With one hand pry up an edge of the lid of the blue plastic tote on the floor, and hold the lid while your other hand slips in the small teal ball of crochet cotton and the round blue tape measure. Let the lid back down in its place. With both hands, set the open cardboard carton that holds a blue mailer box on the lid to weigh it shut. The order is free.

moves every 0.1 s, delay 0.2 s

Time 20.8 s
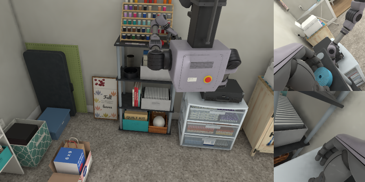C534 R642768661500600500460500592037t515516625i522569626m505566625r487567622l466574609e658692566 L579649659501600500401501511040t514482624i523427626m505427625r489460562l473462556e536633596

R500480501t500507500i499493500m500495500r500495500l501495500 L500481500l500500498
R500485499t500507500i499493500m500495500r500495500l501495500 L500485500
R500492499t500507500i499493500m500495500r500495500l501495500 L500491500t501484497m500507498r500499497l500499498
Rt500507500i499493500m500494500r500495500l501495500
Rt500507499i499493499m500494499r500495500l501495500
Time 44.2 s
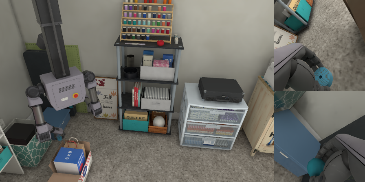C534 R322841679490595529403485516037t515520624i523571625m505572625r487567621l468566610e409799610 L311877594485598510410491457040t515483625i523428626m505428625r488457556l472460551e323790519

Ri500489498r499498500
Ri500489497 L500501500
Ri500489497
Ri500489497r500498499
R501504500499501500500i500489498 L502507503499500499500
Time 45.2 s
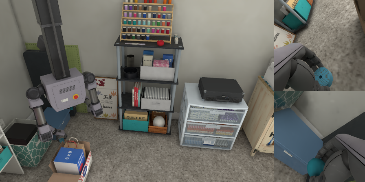C534 R323847678491597524403486521037t515519624i523571626m505572625r487567622l468566610e410800610 L315888597490599506410493457040t515483625i523428626m505428625r488457556l472460551e323794525

R513529495491507499500i500489498r499498499 L529534517496502494500t501478495i500510498m500511496
R514528495491508499500i500489498r499498500 L516535509498502496500i500510498
R512527495492508499500i500489498r499499500 L507535502i500510498
R510522496494506500500i500489497r499499500 L501533499
R509518496495505500500i500489497r499498499 L499527498
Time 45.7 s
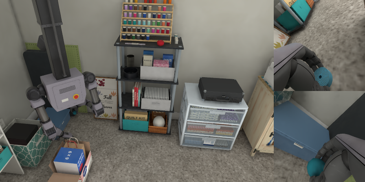C534 R330862676494599509407491536037t515519624i523571626m505572625r487567622l468566610e413800612 L329907605500600500408500460040t515483624i523428625m505428625r488457556l472460551e321800547

R508513498496504499500i500489497m499493499r499498499 L499519499
R505508499498502499500i500489498r499498500 L501511499t501489498i500505499m500506498
Ri500489498r499499500 L501506499t501500500i500501500m500501500
R501501499i500489497r499499500 L501503499t500501500i500499500m500499500
Ri500489497r499498499 L500502499
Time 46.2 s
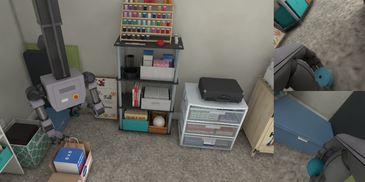C534 R334870674495600502410495543037t515520624i523571625m505572626r487567622l468566610e414800612 L329918605500600500408500460041t515483624i523428625m505427625r488457556l472460551e312802560

Ri500489497r499498499 Lt499500500i500498500m500499500
Ri500489498r499498500 Lm500499500
Ri500489498r499499500 L500494501t500504500i501495500m500494500
Ri500489498r499499500 L500484500t501508500i501491500m500490500r500502504l500501504
Ri500489497r499498499 L501474499i501490500m500490500r500503506
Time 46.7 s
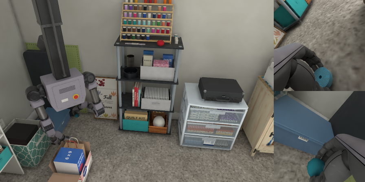C534 R334870674495600503410495543037t515520624i523571625m505572626r487567622l468566610e414800612 L329918605500600500408500460045t514486624i523425625m505425625r488457556l472460551e311802561

Ri500489497r499498499 L501468498t500504500r500503507l500501504
Ri500489497r499498499 L500468499r500501506l500501504
Ri500489497r499499500 L500475500t500499500l500501504
Ri500489498r499499500 L500484501l500501504
Ri500489498r499499500 Lr500500501l500501502
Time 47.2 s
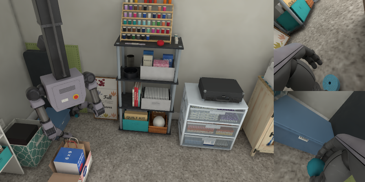C534 R334870674495600502410495543037t515519624i523571625m505572626r487567621l468566610e414800612 L329904605500600500408500460063t515493624i524415625m505415625r489460564l473461556e321800547

Ri500489498r499498500 Lr500500501
Ri500489497r499498500
Ri500489497r499498500
Ri500489497r499498499
Ri500489498m499493498r499498499
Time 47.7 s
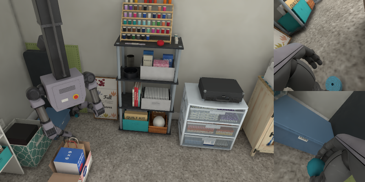C534 R334870674495600503410495543037t515520624i523571626m505572626r487567622l468566610e414800612 L329901605500600500408500460062t515492624i524415625m505415625r489460566l473462559e323799544

Ri500489498m499493498r499498499 Lt500502500i500497500m500499500r500500501
Ri500489498m499493498r499499500 Lt500508501i501491501m500494501r500502513l501502506
Ri500489497m499493498r499499500 Lt500515500i502484500m500486501r500493537l500499527
Ri500489497m499493498r499499500 Lt500517498i502484499m500482500r497456553l496475547
Ri500489497m499493498r499498499 Lt500513498i501492499m500485499r495439543l489443540
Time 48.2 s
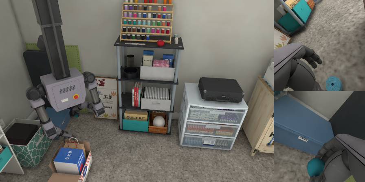C534 R334870674495600503410495543037t515520624i523571626m505572626r487567622l468566610e414800612 L329901605500600500408500460071t515497625i525409626m505411626r489462573l473464563e323799544

Ri500489497m499493498r499498499 Li500495499r496447519l488440518
Ri500489498m499493498r499498500 Lr498475502
Ri500489498m499493498r499499500 Lr499486498l496483494
Ri500489498m499493498r499499500 L499499500501500501500t500494501i500502500m500502500r500497498l502510503
Ri500489497m499493498r499498499 L494497504503502504500t500491501i500505500m500506500r500503499l502508504
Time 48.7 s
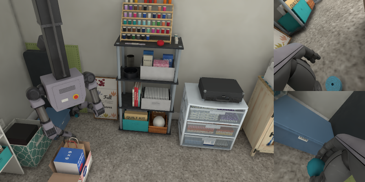C534 R334870674495600503410495543037t515519624i523571625m505572626r487567622l468566610e414800612 L329901605500600500408500460096t515512623i526396625m505394625r485401623l461403606e323799544

Ri500489497m499493498r499498500 L489496508506505508500t500488501i499507500m500509500r501510499l501506503
Ri500489497m499493498r499498500 L483495513510508512500t500489500i499509499m500511500r501510500l500501501
Ri500489497m499493498r499499500 L477495516513511516500t500489500i499509499m500511500r501511500l501505501
Ri500489498m499493498r499498499 L474493514513513518500t500489500i499510500m500511500r501511500
Ri500489498m499493498r499498499 L473490509512515517500t500493500m500511500r500505500l501504500
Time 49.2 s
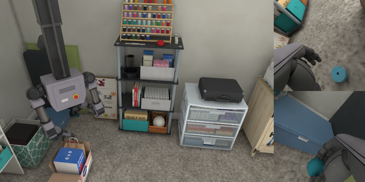C534 R334870674495600503410495543037t515519624i523571625m505572626r487566622l468566610e414800612 L322899609486598512406491468078t515498624i525406625m505404625r485407622l463410609e324799543

Ri500489498m499493498r499498499 L472487500511517516500t500495500i499507500m500505500r500505500l501504500
Ri500489497m499493498r499499500 L474486492510519515500i500505500m500505500
Ri500489497m499493498r499499500 L478489487509521514500t500496500i500502500m500500501
Ri500489497m499493498r499499500 L483495486509520513500t501490500i500504500m500503500
Ri500489497m499493498r499498500 L486499493510518515500t500500501i500501500m500501500r500501500
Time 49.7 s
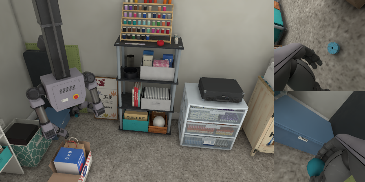C534 R334870674495600503410495543037t515519624i523571626m505572626r487567622l468566610e414800612 L307893612467586540406467494057t515489624i524417625m505416625r486417622l465418610e325797535

Ri500489498m499493498r499498500 L487502501510515517500t500502500m500502500
Ri500489498m499493498r499498500 L488504506510513519500
Ri500489498m499493498r499498499 L488503509510512522500
Ri500489497m499493498r499498499 L488501509508511522500
Ri500489497m499493498r499498499 L487500509507510523500
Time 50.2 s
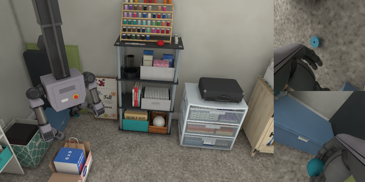C534 R334870674495600503410495543037t515519624i523571626m505572626r487566622l468566610e414800612 L300892611460567562419442512054t515487624i524419625m505418625r486418622l465418610e325795529

Ri500489497m499493498r499499500 L488498508505509523500
Ri500489497m499493498r499499500 L490496507504508522500
Ri500489498m499493498r499499500 L493497506503506518500
Ri500489498m499493498r499498499 L495498504502504513500
Ri500489498m499493498r499498499
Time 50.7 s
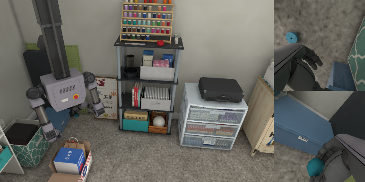C534 R334870674495600503410495543037t515519624i523571625m505572626r487567622l468566610e414800612 L293890616451538578456412515054t515488624i524419625m505418626r486418622l465418610e329795531

Ri500489497m499493498r499498500 L499500500500500502500
Ri500489497m499493498r499499500
Ri500489497m499493498r499499500
Ri500489497r499498499
Ri500489497r499498499
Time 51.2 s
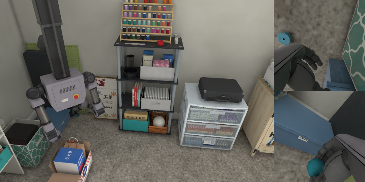C534 R334870674495600503410495543037t515519624i523571625m505572626r487567622l468566610e414800612 L292890617449533580464408515054t515488624i524419625m505418626r486418622l465418610e330795532

Ri500489497r499498500 L497500504
Ri500489498m499493498r499499500 L491501512
Ri500489498m499493498r499499500 L487502517
Ri500489498m499493498r499498499 L487501518
Ri500489497m499493498r499498499 L489500515
Ri500489497m499493498r499498500 L491500512
